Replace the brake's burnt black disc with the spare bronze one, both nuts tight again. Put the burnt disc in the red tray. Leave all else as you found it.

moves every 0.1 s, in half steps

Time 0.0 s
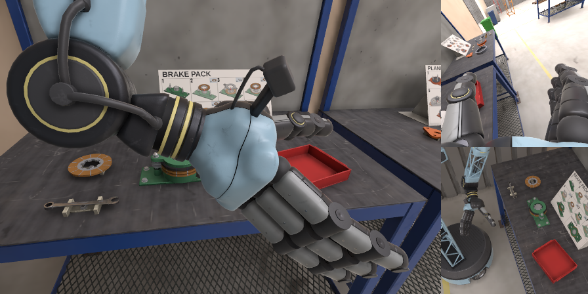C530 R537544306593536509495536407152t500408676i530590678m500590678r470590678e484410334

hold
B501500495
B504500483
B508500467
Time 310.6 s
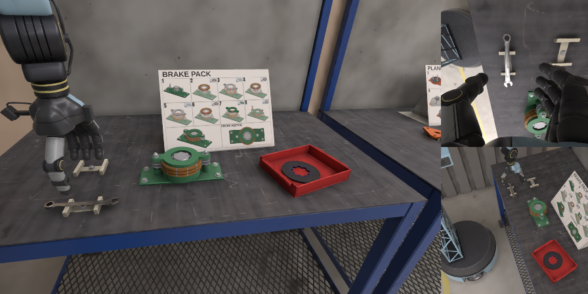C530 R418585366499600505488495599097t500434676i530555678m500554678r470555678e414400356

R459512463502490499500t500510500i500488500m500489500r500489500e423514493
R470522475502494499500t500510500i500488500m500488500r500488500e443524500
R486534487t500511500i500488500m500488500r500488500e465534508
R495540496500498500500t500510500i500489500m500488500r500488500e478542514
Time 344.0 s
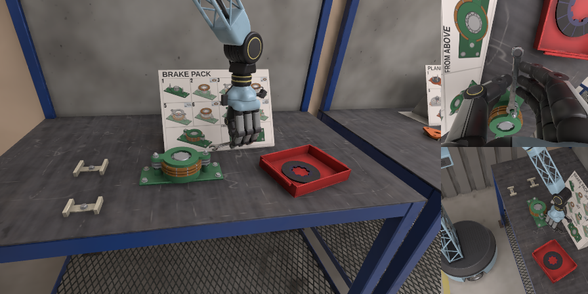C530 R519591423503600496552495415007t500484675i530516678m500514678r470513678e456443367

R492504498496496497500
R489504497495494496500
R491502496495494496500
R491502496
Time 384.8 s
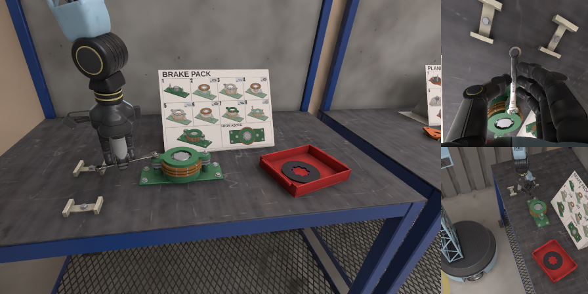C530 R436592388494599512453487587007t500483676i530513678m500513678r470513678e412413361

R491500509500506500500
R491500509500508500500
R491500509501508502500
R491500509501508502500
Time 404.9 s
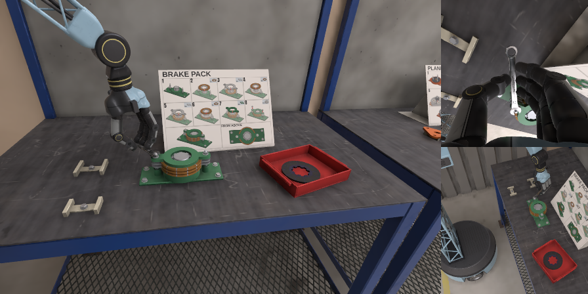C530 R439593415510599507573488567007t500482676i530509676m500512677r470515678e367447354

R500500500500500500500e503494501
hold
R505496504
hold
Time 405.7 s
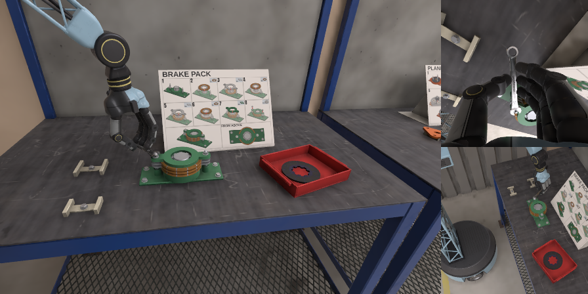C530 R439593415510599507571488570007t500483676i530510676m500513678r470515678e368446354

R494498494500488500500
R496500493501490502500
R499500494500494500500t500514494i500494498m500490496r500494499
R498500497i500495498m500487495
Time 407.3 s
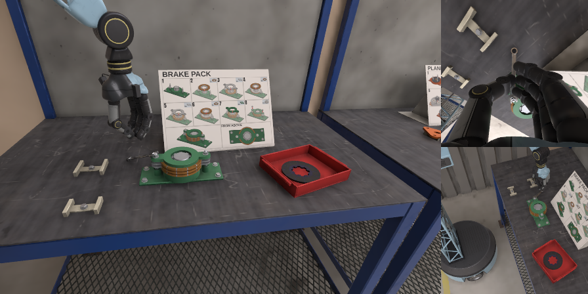C530 R437582413501600501557498582000t500492676i530506678m500512679r470505677e371436354

R497500499496452505500
R500500500499428503500e531476510
R502500499500414500500
R500500500500412500500
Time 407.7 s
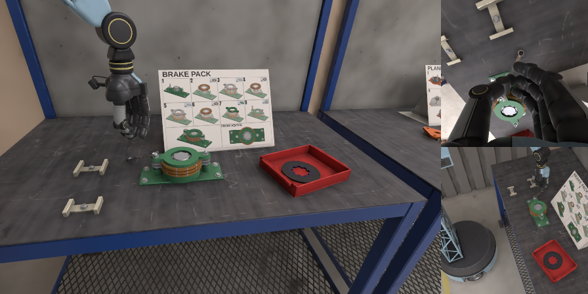C530 R437583413500600500510500599000t500492676i530506678m500512679r470506677e376432356

R499500498500410500500t500501499e526476506
R498500501500410500500
R501498502500408500500
R500498500500408500500t500502499i500499500
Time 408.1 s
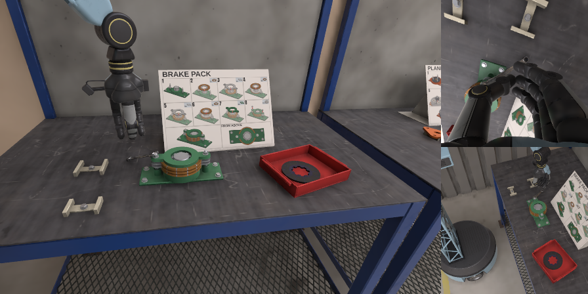C530 R437583413500600500449500586000t500491675i530506678m500512679r470506677e381428357

R500498500500408500500t500503499r500499500e533474506
R500498500500406500500
R500500500500404500500
R499500498500404500500e541476507
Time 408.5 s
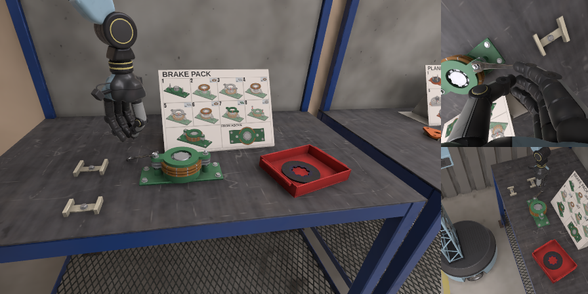C530 R437583413500600500410500544000t500492675i530505678m500512679r470505677e388423358

R500498500500404500500t500502499i500501500r500501500
R502498499500402500500t500501499
R502500499500400500500e547478506
R498500501500398500500t500502499
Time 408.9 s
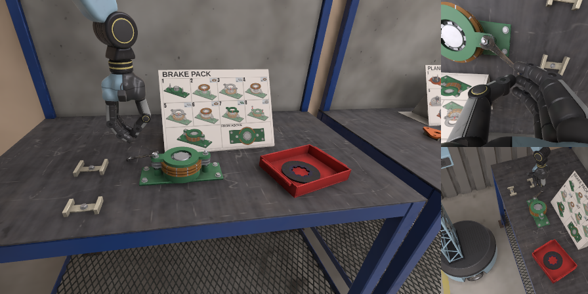C530 R437583412500600500405500468000t500491675i530506678m500512679r470506677e397418360

R500500500500398500500r500499500e554480506
R500498500500408500500i500499500
R496498497500438500500
R493500495500466500500
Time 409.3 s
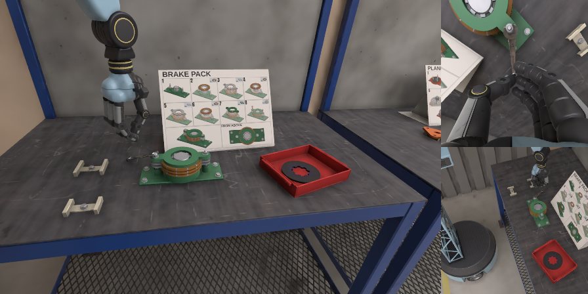C530 R436583412500600500436500423000t500491675i530505678m500512679r470505677e405414360

R492500493500480500500
R495500496500486500500
hold
hold
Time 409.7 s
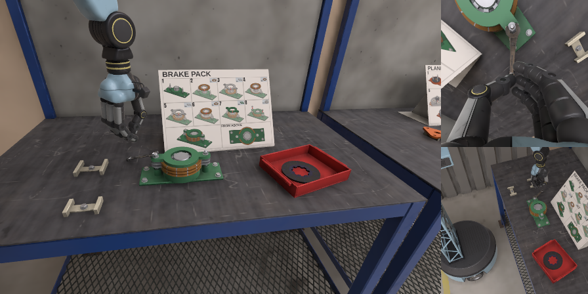C530 R435583412500600500443500418000t500491675i530505678m500512679r470505677e406414360

hold
R499498498t500496503i500510504m500503501r500510504
Rt500477508i500532508m500525506r500532509
Rt500443508i500576503m500548506r500576503
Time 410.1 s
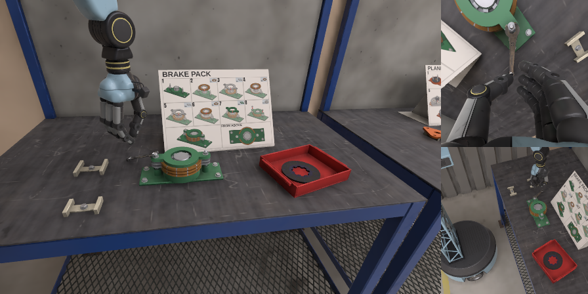C530 R435582411500600500443500418023t500479681i530526685m500526683r470526685e406413360

Rt500430501i500595485m500556502r500595485
Rt500445496i500583471m500553494r500584471
Rt500464492i500548474m500536492
Rt500480493r500520485
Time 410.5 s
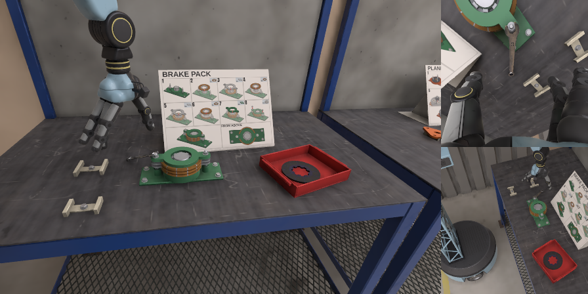C530 R435582411500600500443500418141t500419681i530618663m500583681r470618663e406413360

Ri500507494r500505496
Rm500502499r500504496
R500504500500500496500t500501499m500497500
R500508500497500490500t500506499m500493500
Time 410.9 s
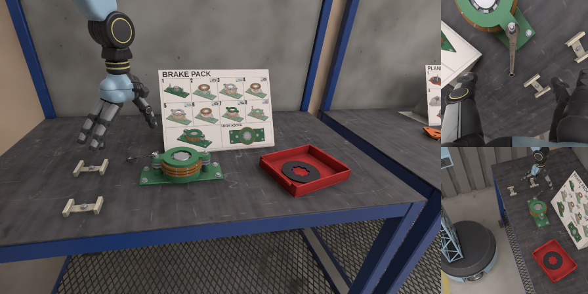C530 R435583411502600499443501418152t500411677i530624657m500588679r470624658e405414360

R497510499495498487500t500509500m500490500
R497510499493498483500t500510499m500490499
R500510500493500483500t500509499m500490499
R498508501493500483500t500507499m500490499
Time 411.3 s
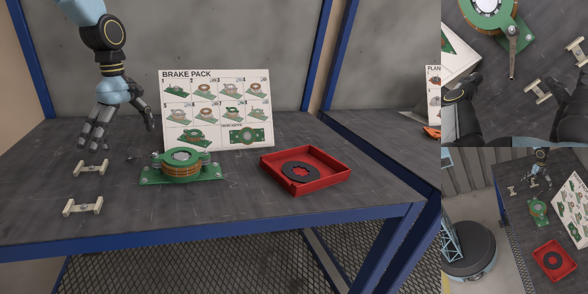C530 R435585411512599495443503418128t500423676i530625657m500574678r470625657e393420359

R500510500495500482500t500506500m500490500
R500510500495500482500t500506500m500490500
R500510500496500484500t500507500m500489500e432550485
R498510501494500485500t500508500m500489500e433552483
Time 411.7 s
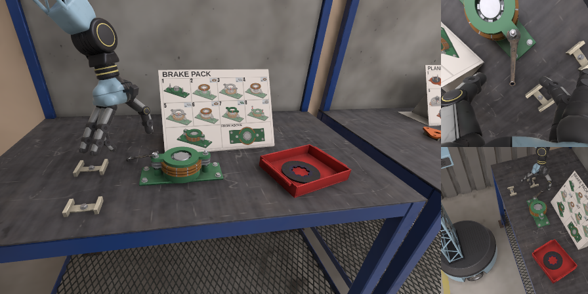C530 R435586411523597491444505418108t500430676i530625657m500561678r470625657e380429357

R497510499493500483500t500508499m500489500e437556482
R498510501495500482500t500508500m500489501e444552481
R500510500495500482500t500509500m500488497e449554483
R500510500494500485500t500509500m500488491e450556480
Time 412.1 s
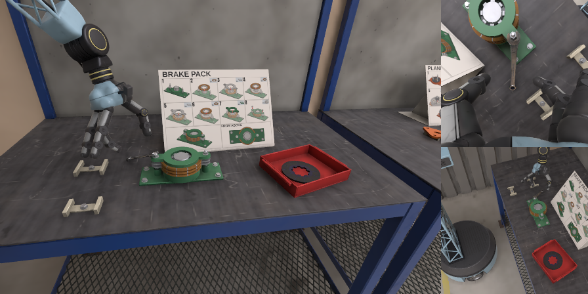C530 R435588412533593487444508417084t500439676i530625657m500546676r470625657e369439353

R500510500494500485500t500509500m500489487e452560479
R500512500495500487500t500509500m500490486e456560479
R502512499495498487500t500509499m500491491e468550484
R503512498496498489500t500510494m500490495e477542488
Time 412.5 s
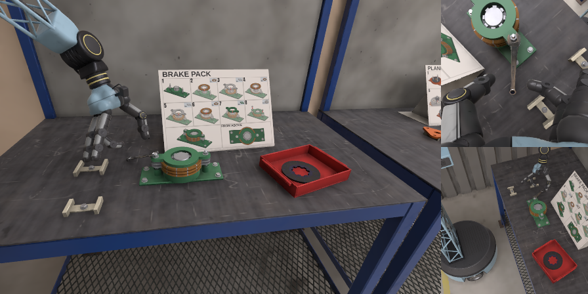C530 R435590411542589483445510417060t500449675i530625657m500532661r470625657e361451350

R503512498497500490500t500511489m500490498e482534489
R505514497498500492500t500511485m500494499e490530494
R504514500499500494500t500510487m500496500
R505516497498500497500t500509492
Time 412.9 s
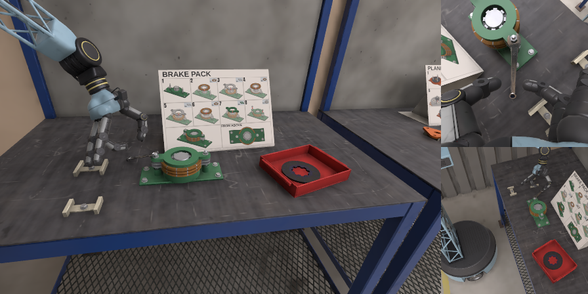C530 R437593411546587482446511417037t500464659i530625657m500524660r470625657e358457349

R507514496498500497500t500508497
R507514496t500506500
R509516495t500505501
R510516497m500499499
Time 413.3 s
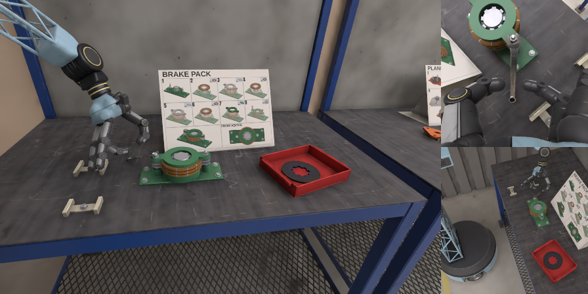C530 R438596410547586481446511417029t500471658i530625657m500524660r470625657e359460349

R508510498t500505499i500497503m500494498r500497503
Rt500501500i500500499m500500501r500500501
R500500500t500501500m500502501
Rm500503501r500501499
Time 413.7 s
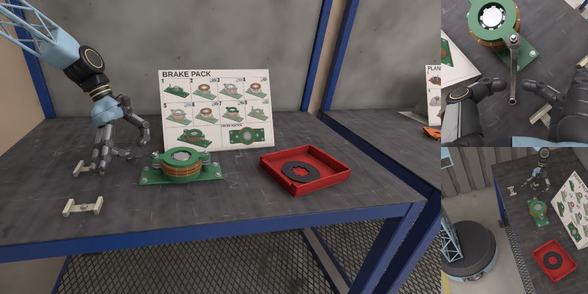C530 R439597410547586481446511417026t500474658i530621661m500523660r470624658e359461349

Ri500503497
Ri500503497
Ri500503497
Rr500503497
Ri500503497
Ri500503497
R503504498i500503497
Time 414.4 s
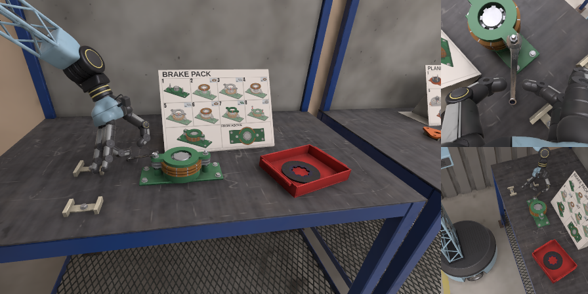C530 R439597410547586481446511417026t500474658i530617663m500524660r470622659e359461349

R505508497i500504497
R507510496
R506508499
R506508499i500505496
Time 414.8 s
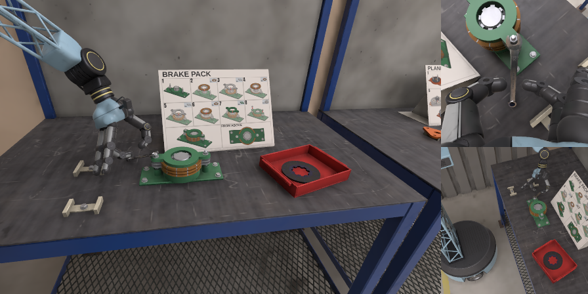C530 R440599410547586481446511417026t500474658i530620661m500524660r470622659e360463349

R506510499i500505496
R507510496
R507508496
R506508499i500502498
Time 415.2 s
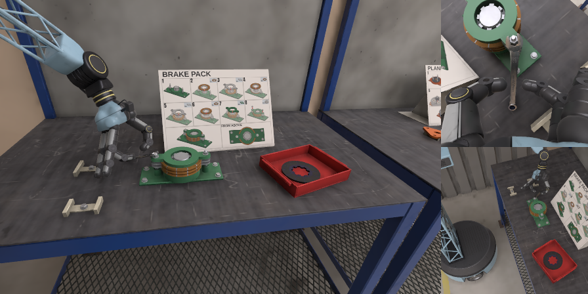C530 R441601409547586481446511417026t500474658i530623659m500524660r470622659e361464350

R506510499
R505510497
R503508498
hold
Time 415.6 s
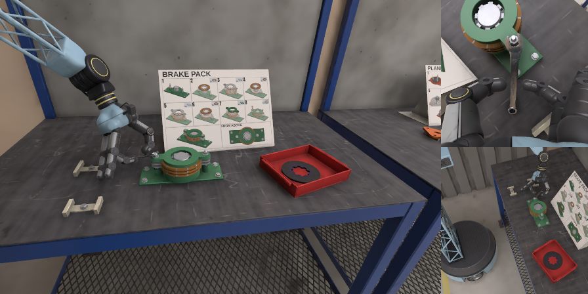C530 R442603409547586481446511417026t500474658i530623659m500524660r470622659e361465350

hold
hold
Rt500503500i500502498m500497500r500502498
Rt500505500m500495500
Rm500495500
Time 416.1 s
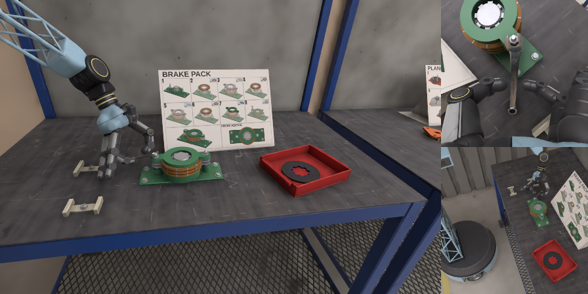C530 R442603409547586481446511417022t500476658i530622659m500521660r470622660e361465350

Rt500504500m500495500r500503497
Rt500503500m500495500
Rt500503500m500495500
Rt500504500m500495500
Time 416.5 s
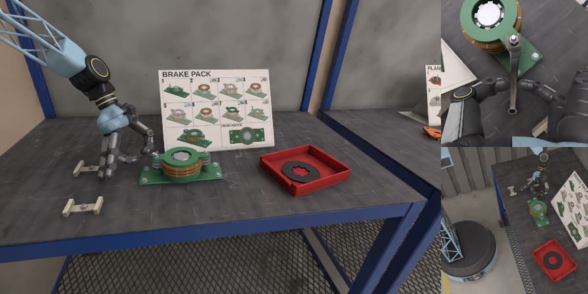C530 R442603409547586481446511417012t500480658i530622660m500515660r470621660e361465350

Rt500504500m500495500
Rt500504500m500495500
Rt500500499m500498499
Rt500502498i500501499m500495497r500502498
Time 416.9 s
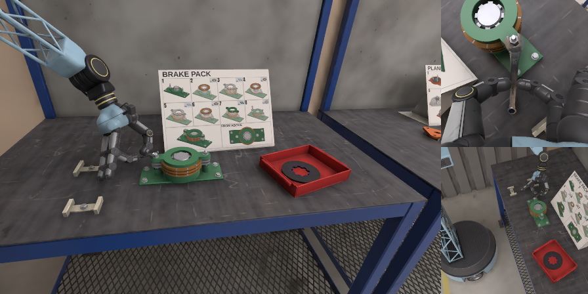C530 R442603409547586481446511417007t500482658i530622660m500512661r470621660e361465350

Ri500499501m500495496r500500499
Rt500504498i500498501m500494497r500499500
Ri500499501m500495498
Ri500499501r500502498
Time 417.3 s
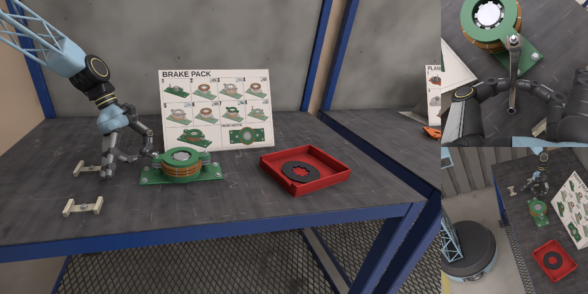C530 R442603409547586481446511417006t500482658i530620661m500511660r470615665e361465350

Ri500496503
Ri500499501
hold
Ri500499500r500505496
Ri500499500
hold
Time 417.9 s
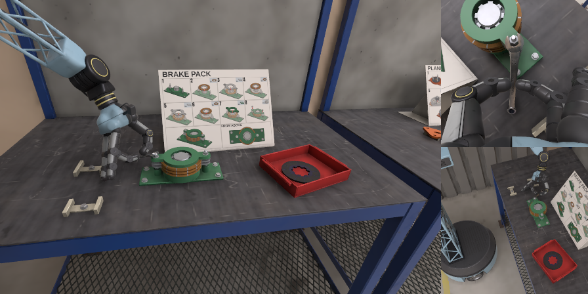C530 R442603409547586481446511417006t500482658i530616664m500511660r470615665e361465350

Ri500497502
hold
hold
R498498501
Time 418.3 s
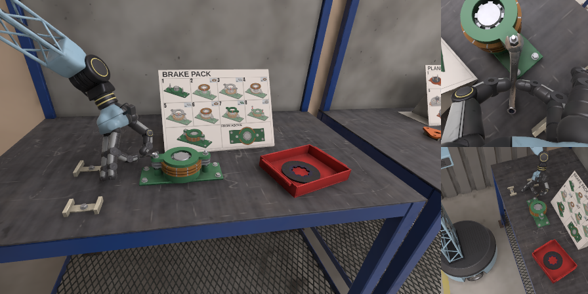C530 R442603409547586481446511417006t500482658i530614665m500511660r470615665e361465350

R494496506
R489494509
R487492510
R490484506
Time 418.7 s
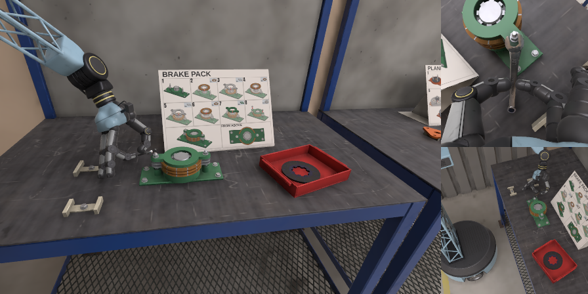C530 R440601410547586481446511417005t500483658i530614665m500511660r470615665e361465350

R493472504
R497460502
R500452500
R499454494501498502500e477472488
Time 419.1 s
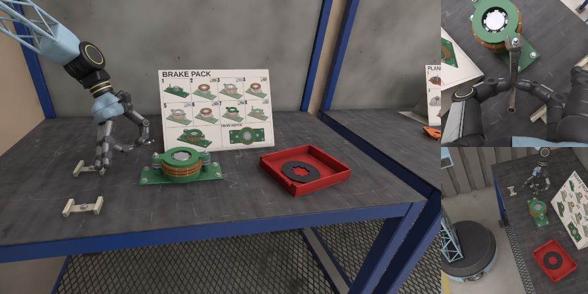C530 R439593411547586482446511416005t500483658i530614665m500511660r470615665e359460349

R496458489499496503500i500499501r500502498
R490468474499488507500
R486474459500482512500
R479484443500476516500
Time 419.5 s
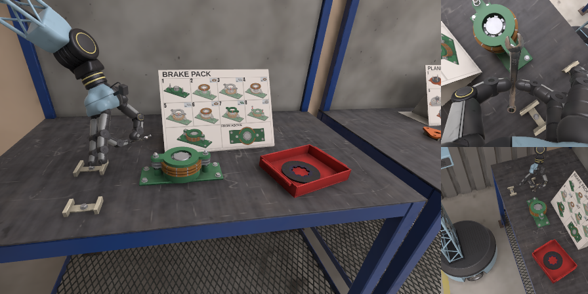C530 R437587405543589486454508412005t500483658i530613666m500511660r470613667e355450346

R474492434499472519500
R473496432498470522500
R475498431498470522500
R477498430499470523500
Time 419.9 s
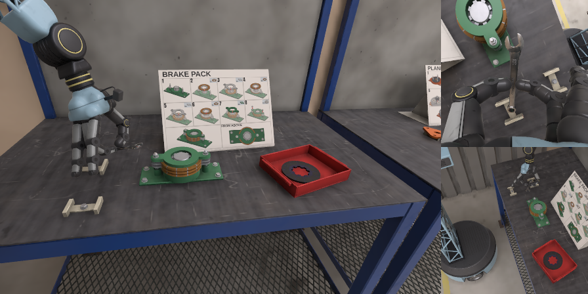C530 R431587391532595494473503404005t500483658i530613666m500511660r470612667e360430346

R474498430499470523500
R475496431498472522500
R476496433497472523500
R477498439498474522500e631434529
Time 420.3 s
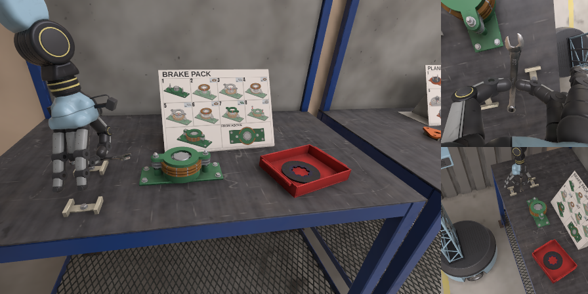C530 R426587377518598498494500400005t500483658i530613666m500511660r470612667e381412351

R481498449499476519500e628450527
R482500452498478517500e626466524
R483504454498482517500
R487512457499484514500
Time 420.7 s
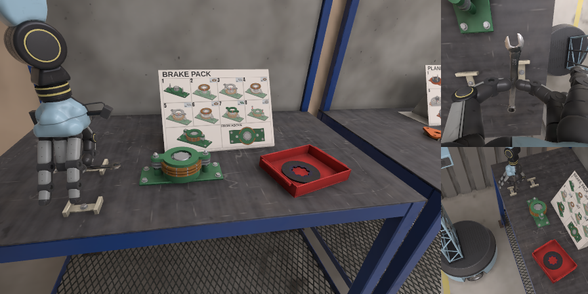C530 R422588367508600500508499400005t500483658i530613666m500511660r470612667e405404356

R489516465498484513500
R490520474499488510500e599516518
R490522483500492509500e585522516
R497526486499496507500e563528515
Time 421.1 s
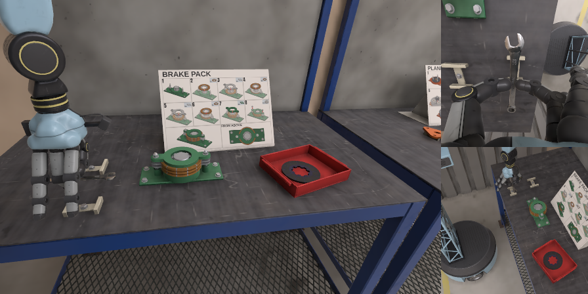C530 R420592363502600500517500401005t500483658i530613666m500511660r470612667e424407360

R497528490498496505500e545530514
R496532493499498503500e537536513
R498534497e528538514
R500536500e524540514
